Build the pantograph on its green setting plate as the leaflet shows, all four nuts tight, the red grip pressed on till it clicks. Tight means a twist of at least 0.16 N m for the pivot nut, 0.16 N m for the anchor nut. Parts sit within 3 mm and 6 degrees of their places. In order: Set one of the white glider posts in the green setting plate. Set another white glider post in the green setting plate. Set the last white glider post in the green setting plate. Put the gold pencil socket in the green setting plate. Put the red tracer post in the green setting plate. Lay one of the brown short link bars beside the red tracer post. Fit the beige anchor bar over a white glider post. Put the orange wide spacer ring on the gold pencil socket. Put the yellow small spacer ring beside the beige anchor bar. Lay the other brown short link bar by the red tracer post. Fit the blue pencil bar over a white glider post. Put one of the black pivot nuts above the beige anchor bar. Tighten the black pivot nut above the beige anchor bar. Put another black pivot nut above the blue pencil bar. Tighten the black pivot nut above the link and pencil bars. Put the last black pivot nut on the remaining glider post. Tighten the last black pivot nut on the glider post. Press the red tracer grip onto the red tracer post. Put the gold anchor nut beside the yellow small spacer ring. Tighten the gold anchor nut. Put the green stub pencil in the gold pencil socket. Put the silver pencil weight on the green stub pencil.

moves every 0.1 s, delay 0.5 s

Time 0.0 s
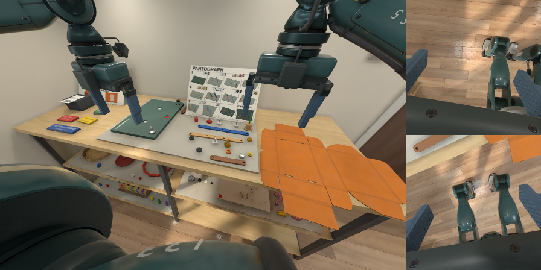C539 R539543318500600500592500461110e593521276 L446547329500600501592500460110e387504284

hold
B500501497
B500505491
B500510481
B501515471
B501519461
B501524452
B501528445
B502531438
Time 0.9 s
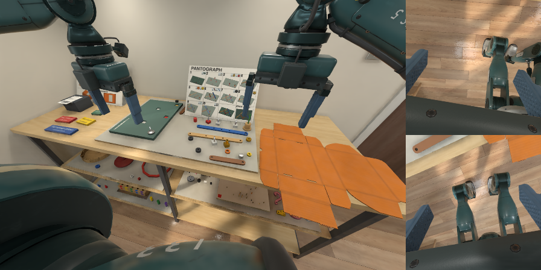C539 R539543318500600500592500461110e593521276 L446547329500600501592500460110e387504284

B503533433
B503535428
B503537425
B503539423
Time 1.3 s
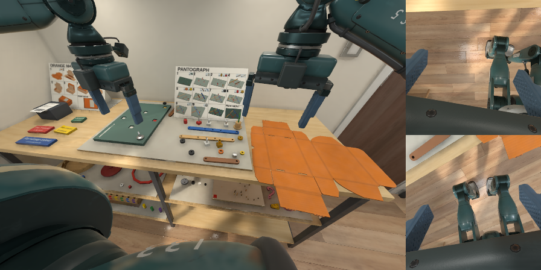C539 R539543318500600500592500461110e593521276 L446547329500600501592500460110e387504284

B503539422
B503538423
B503537425
B503536428
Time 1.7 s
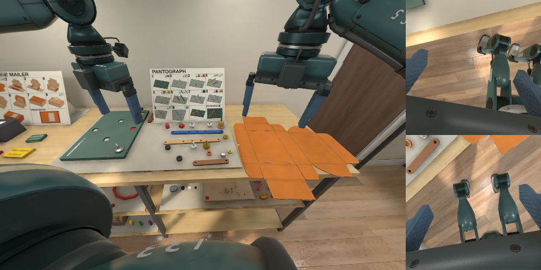C539 R539543318500600500592500461110e593521276 L446547329500600501592500460110e387504284

B503534432
B502530438
B502527445
B501523453
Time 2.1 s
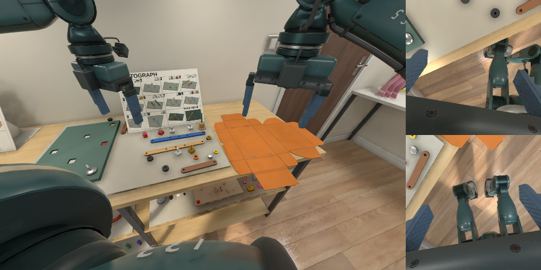C539 R539543318500600500592500461110e593521276 L446547329500600501592500460110e387504284

B501519462
B500514471
B500510480
B500505490
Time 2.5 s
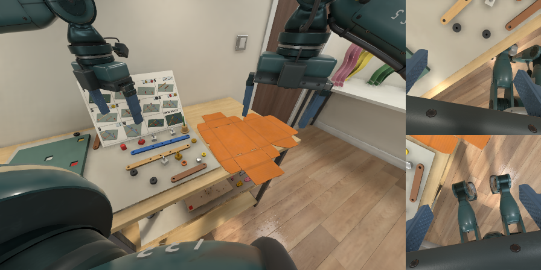C539 R539543318500600500592500461110e593521276 L446547329500600501592500460110e387504284

hold
hold
hold
hold
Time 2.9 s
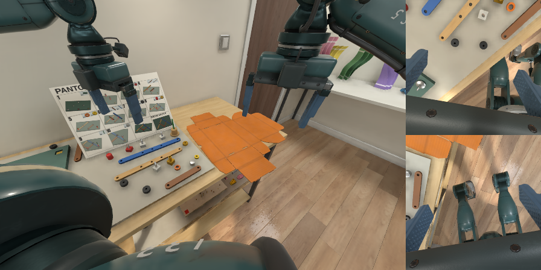C539 R539543318500600500592500461110e593521276 L446547329500600501592500460110e387504283

R502502497503502505500e513500492 L500506507500484500460
R505503494506505509500e526501483 L500514514500467500460
R508504493507506512500e531500478 L501521522500459500460
R508505491506506511500e530501476 L501527527500459500460
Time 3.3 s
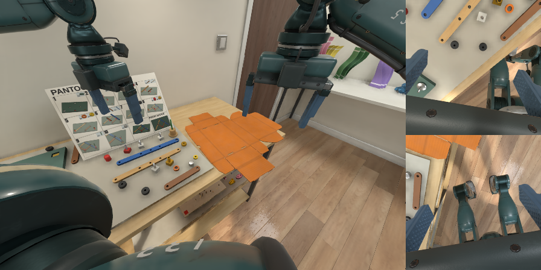C539 R539543318500600500592500461110e593521276 L446547329500600501592500460110e387504284

R517509482503508507500e532506473 L500531531500460500460
R528514472499510503500e534511469 L500532533500460500460
R534517466497511502500 L501532534501459500460
R535517464497511501500 L501533534501459500500
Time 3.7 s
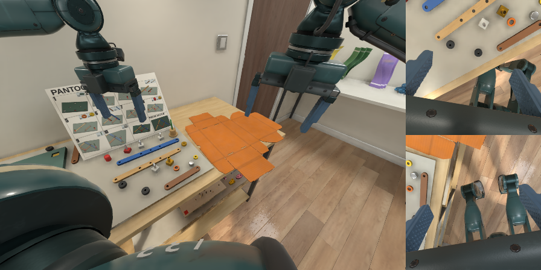C539 R541545316490599507589512456110e601521271 L446552334500600501600500497089e389501285

R536517464497511500500 L500533534501459499500
R536517464497511499500 L500532533501459499500
R536518464497511498500 L501532533501459500500
R537517464497511498500 L501533534501460500500e523509529
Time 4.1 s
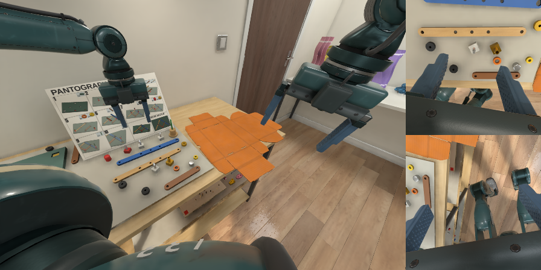C539 R551550306484598510581519445110e615525258 L446565348500600500585500553053e397496292

R537517465497511498500 L501533534500460500500e519517530
R536517465498511497500 L501532534500459500500e515523529
R536517464497511496500 L501530532501459500500e517522526
R537518463496511496500 L500528528501459500500e520517522
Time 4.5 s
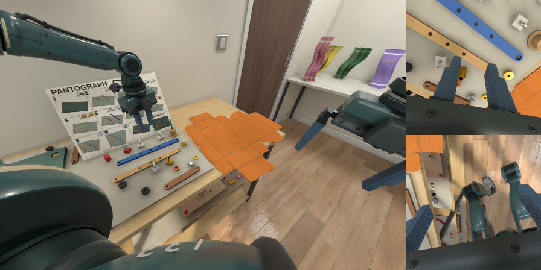C539 R566557291486599509571516432110e626531240 L446578362500600501540499591031e407496304

R537517463496511496500 L501523523501459499500e521512518
R537517464495511496500 L501517518501462500500e516511514
R536517464495511496500 L500510511501476500500
R536517464495511496500
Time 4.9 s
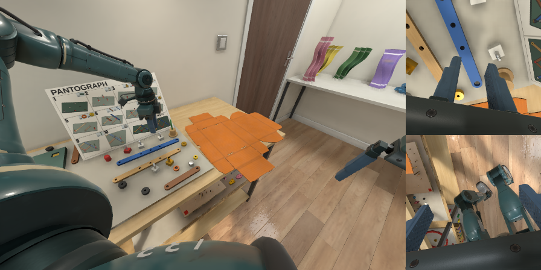C539 R581564276491599508560512421110e632536217 L447592375500600500483500598031e415504316

R536517463496511497500
R535517464498512499500 L500499500500500500500
R534516466500512500500
R531515469500511500500
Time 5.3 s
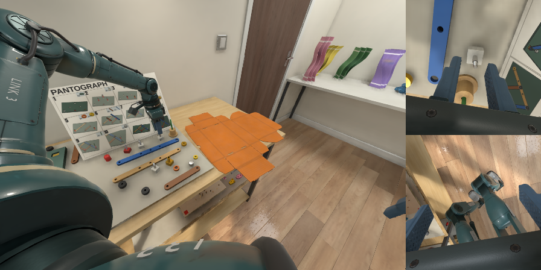C539 R597571261497600503546504412110e630539195 L447599383500600501437500578031e422509322

R526512474500511499500
R520509480500510499500
R512505489500507500500
R504502496
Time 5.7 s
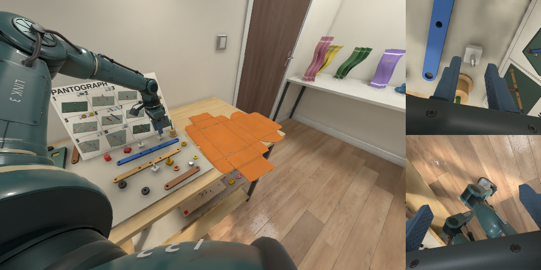C539 R612578246499600500531500405110e622540173 L447599383500600501436500577031e422509322

hold
hold
hold
hold
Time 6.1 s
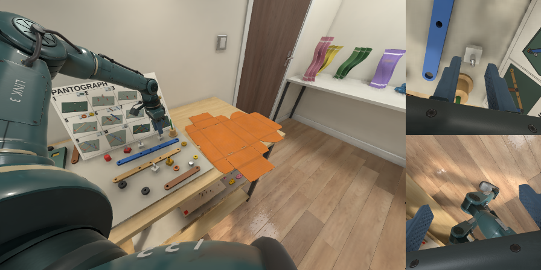C539 R621582237500600500518500402110e615539163 L447599383500600501436500577031e422509322

Le491506499
L501500499e484513499
L500501499e482517499
Le483518499
Le484519499
Le486519499
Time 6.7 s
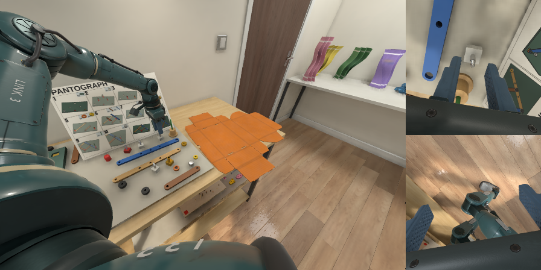C539 R621583237500600500517500402110e615539163 L447599383500600501437499577031e421510322

L500500500e488518499
Le489518499
hold
hold
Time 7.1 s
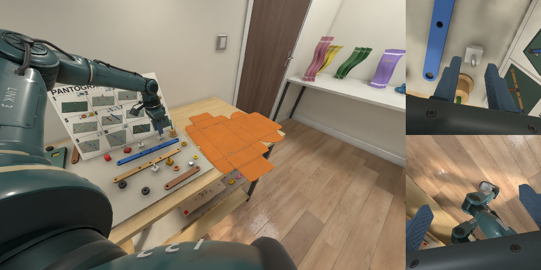C539 R621583237500600500517500402110e615539163 L447599383500600501436499577031e413517321

hold
L500505500505500495500
L500510500509500489500e480502487
L500515500509499488500e480503486
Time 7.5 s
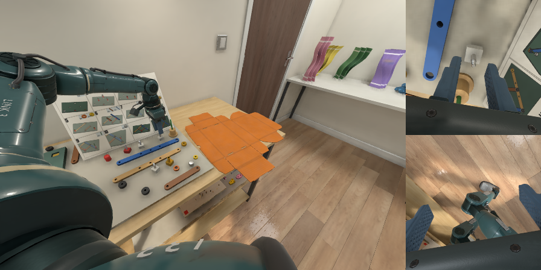C539 R621583237500600500517500402110e615539163 L447599383500600501436500577031e409524321

L502517501508499490500e487503491
L502518501505499494500e494503496
L501514500e501500501
L500509499
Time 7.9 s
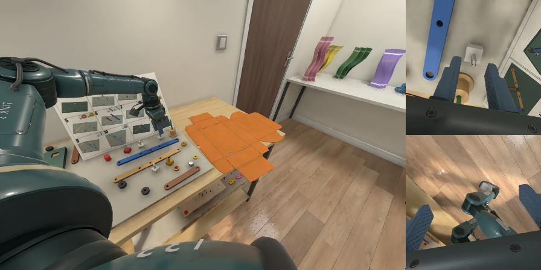C539 R620583237500600500517500402110e615539163 L447601383505600505436499577031e405524318

L500503500
hold
hold
L500500500500500500481
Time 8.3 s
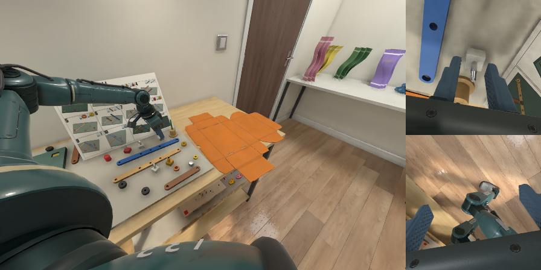C539 R621583237500600500517500402110e615539163 L447608384517597515435499576031e402525316

hold
hold
hold
L500498500
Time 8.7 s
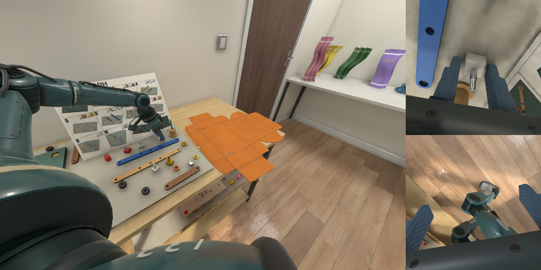C539 R621583237500600500517500402110e615539163 L447609384516598515435499576031e402525317

L499492500e500494498
L497484499500499500500e500487496
L487477495500497500500e493484489
L476475490500496500500e483486480
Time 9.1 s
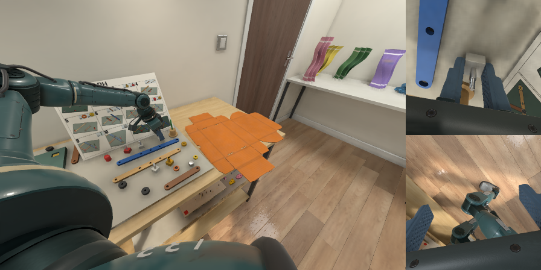C539 R621583237500600500517500402110e615539163 L447609384516598515435499576023e402525317

L466476487500495500500e474497474
L463478486500495500500
L464480485499495500500
L466482486499496501500
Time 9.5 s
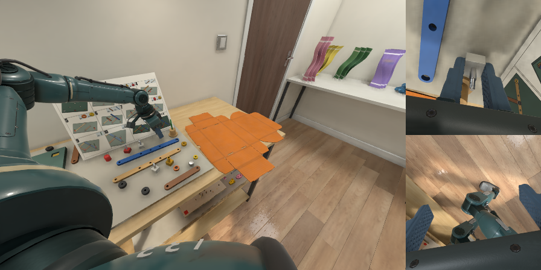C539 R620583237500600500517500402110e615539163 L445603383516597515434499575023e401521314

L472486489499496501500
L478490492500496501500
L488495496500497501500
hold
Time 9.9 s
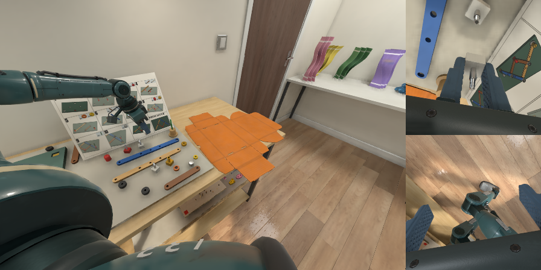C539 R621582237500600500517500402110e615539163 L431593377516597517429500570023e389522302

L499500500
hold
B499500501
B494505508
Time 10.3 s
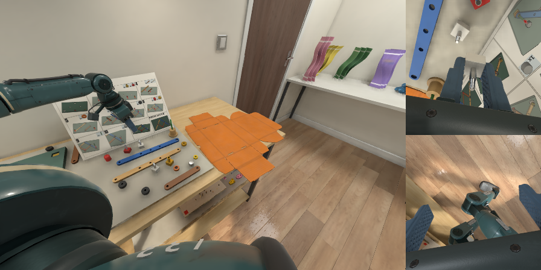C539 R621582237500600500517500402110e615539163 L422589373514597518425499566023e383530295

B483512521
B471520536
B462526545
B459528549
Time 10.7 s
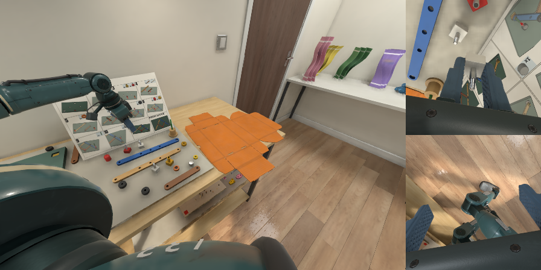C539 R621582237500600500517500402110e615539163 L421589373514598517425499566023e383530295

B462527546
B469522538
B480514525
B492505513
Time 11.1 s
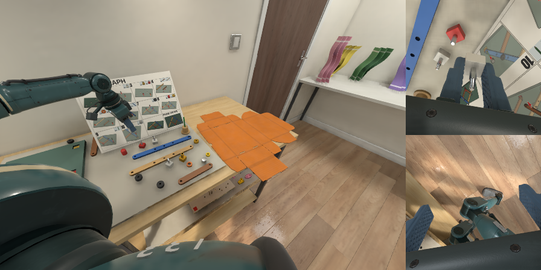C539 R621583237499600500518500402110e615539163 L421589373514598517425499566023e383530295

B500500514
B502499529
B501500547
B499500556
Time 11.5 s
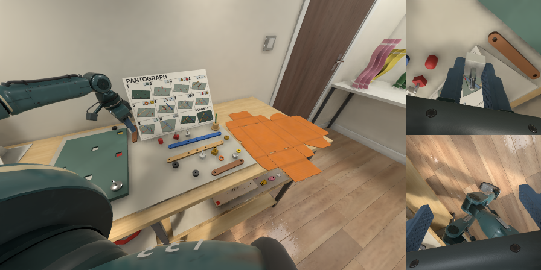C539 R621582237500600500517500402110e616539163 L421589373515597517425499566023e384530296

B499500553
B500500541
B500501522
hold
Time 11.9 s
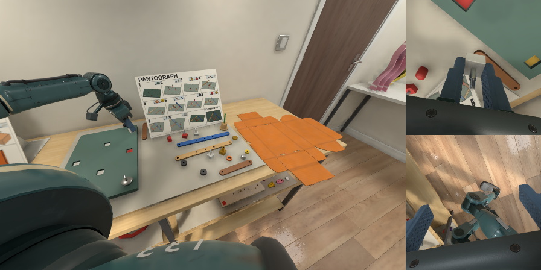C539 R621583237500600500518500402110e615539163 L421589373514598517425499566023e383530295

hold
hold
hold
hold
